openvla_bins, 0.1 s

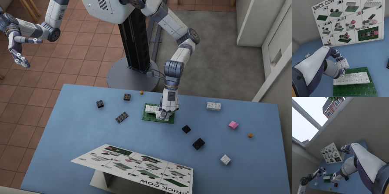R -485 -197 937, 95 31 -6, -31 85 -43, 96, tips 15 -12 123, 21 106 124, 4 106 125, -13 107 122, -28 104 102. L 71 78 1016, -22 59 78, -9 -81 59, 26, tips 15 -26 124, 23 -67 125, 5 -67 125, -10 -41 57, -22 -42 51. Base. Camera 1002, -9 -50 -86

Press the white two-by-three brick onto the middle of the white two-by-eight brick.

128 128 128 128 128 128 255 128 128 128 128 128 128 128 128 128 128 128 128 128 128 128 127 120 132 129 135 140 29 128 128 128 128 128 128 128 128 128 128 128 128 128 128 128 128 128 128
